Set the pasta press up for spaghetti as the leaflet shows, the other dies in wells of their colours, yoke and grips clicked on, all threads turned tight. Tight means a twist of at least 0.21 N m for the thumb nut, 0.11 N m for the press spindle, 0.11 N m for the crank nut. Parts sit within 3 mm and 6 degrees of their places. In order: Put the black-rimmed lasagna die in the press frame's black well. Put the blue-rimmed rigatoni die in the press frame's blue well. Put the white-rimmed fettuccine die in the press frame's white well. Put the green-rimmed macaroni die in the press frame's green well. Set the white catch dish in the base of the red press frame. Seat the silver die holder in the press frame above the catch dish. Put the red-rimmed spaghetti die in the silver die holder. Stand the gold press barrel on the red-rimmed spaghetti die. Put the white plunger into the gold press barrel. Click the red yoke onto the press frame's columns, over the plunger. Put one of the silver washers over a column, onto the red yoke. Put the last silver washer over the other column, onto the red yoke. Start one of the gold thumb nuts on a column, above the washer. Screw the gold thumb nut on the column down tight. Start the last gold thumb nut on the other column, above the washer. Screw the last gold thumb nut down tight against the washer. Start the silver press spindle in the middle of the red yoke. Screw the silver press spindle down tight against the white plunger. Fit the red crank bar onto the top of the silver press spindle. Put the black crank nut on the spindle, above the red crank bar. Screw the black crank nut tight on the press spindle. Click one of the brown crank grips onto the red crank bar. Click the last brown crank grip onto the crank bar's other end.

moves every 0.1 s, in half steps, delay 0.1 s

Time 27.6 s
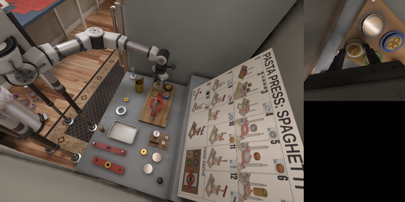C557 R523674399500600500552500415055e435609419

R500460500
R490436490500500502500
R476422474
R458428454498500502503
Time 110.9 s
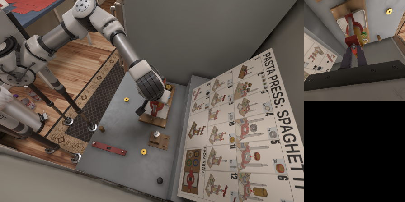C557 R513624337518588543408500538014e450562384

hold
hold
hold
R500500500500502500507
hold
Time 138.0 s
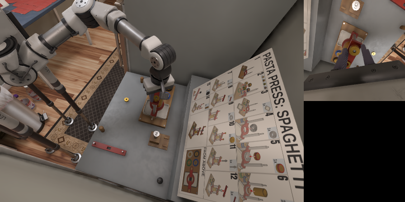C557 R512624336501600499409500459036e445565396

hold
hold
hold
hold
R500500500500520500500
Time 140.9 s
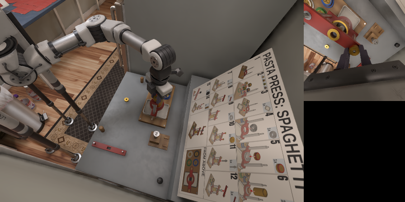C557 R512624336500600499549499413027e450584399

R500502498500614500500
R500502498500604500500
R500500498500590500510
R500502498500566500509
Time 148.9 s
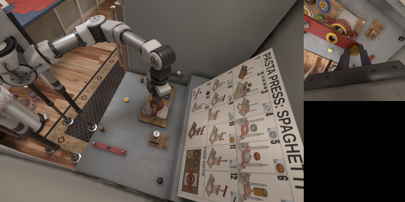C557 R513624336501600499545499411026e450584399

hold
hold
hold
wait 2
R500496500
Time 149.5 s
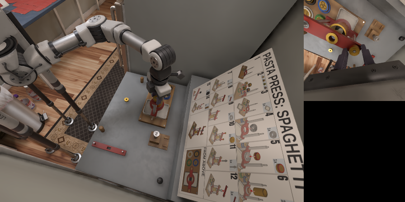C557 R513624336501600499544499410036e450584399

R498480500500498500500
R494464504500494500500
R476468522500482500500
R454482542500468500500
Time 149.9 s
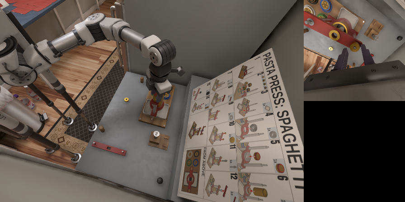C557 R511619337501600499547499412036e449582399

R431500557500450500500
R421516565500436500500
R423538563500430502500
R433554553500428502503
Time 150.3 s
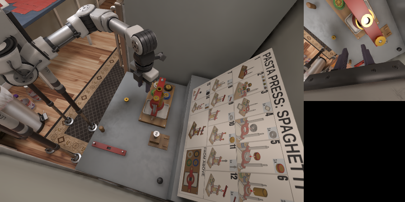C557 R497621349502600500578498437036e438580413

R446568545500428502500
R452572540500428502500
R458578534500428502500
R462582532500430500500
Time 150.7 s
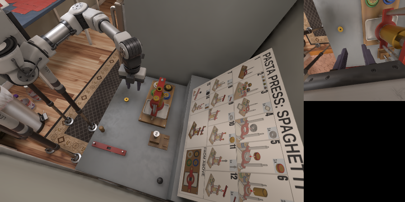C557 R485636359501600500599499487039e425584425

R462586530500430500500
R460588532500428500500
R460592532500430500500
R460594530500438500500
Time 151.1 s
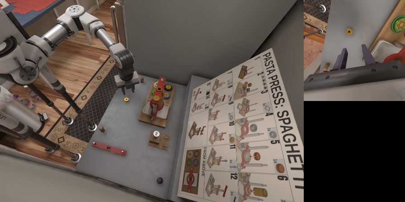C557 R477655366501600500592499540039e417590431

R470580522500452500500
R482560514500468500500
R492532506500484500500
hold
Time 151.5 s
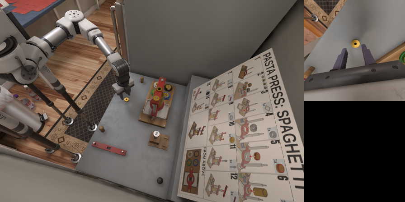C557 R471671370500600500574500567039e410598435

hold
hold
R500500502
R500502502
R502518502500502500500
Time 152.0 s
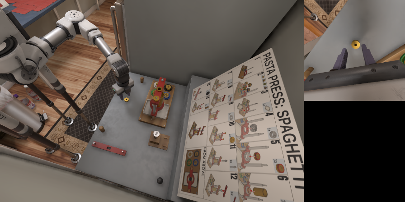C557 R471671371500600500574500567039e410598435

R504534502
R506538502
R504534500
R500526500
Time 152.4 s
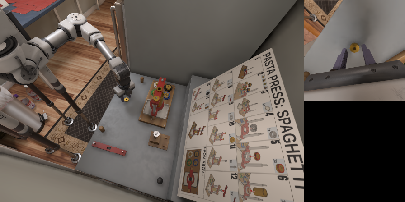C557 R472678371500600500574500567039e411601435

R498520500
R500510500500502500500e498516500
R500504500e498512500
Re500502500
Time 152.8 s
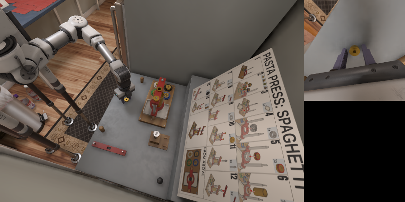C557 R472681371500600500575500566039e411604434

R500500500500500500472
hold
hold
hold
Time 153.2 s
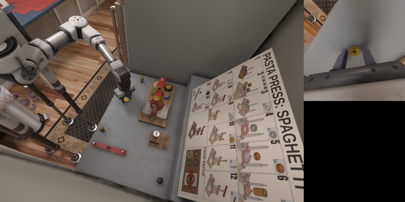C557 R472681371500600500575500566036e411604435

hold
hold
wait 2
R502476500500494500500
R508448500500486500500
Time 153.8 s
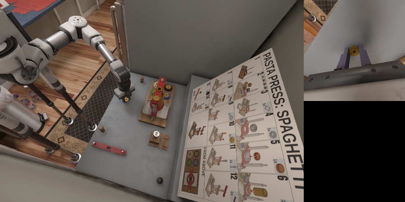C557 R472681371500600500575500567026e411604435

R522420498500468500500
R538402494500450500500
R550398492500438502500
R556402493500432502500
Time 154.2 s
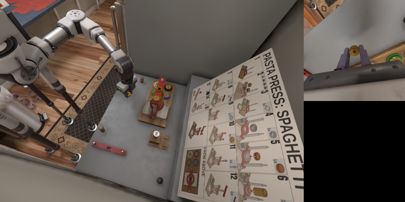C557 R478662370500600500553500585026e413597434

R558406493502430500500
R558412491502430498500
R560416491502430500500
R564418491500430500500
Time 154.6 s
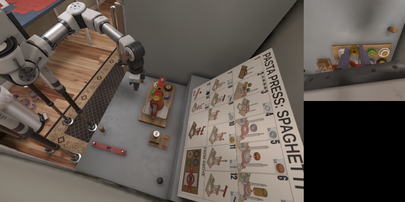C557 R490642368500600500503500600026e421585428

R572420489500430498500
R578424489502432498500
R582430489502438500500
R580440489502446500500
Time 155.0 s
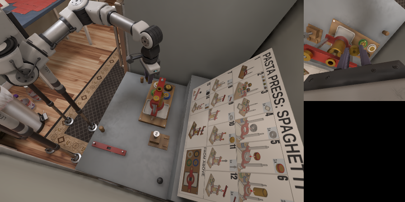C557 R506625365500600500453500588026e431575418

R564466491502460498500
R544490492500476498500
R522500498500490498500
hold
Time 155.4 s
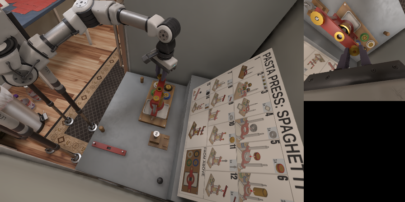C557 R518618363500600499431500573026e440571407

R500500500
hold
R502502502
R508504508
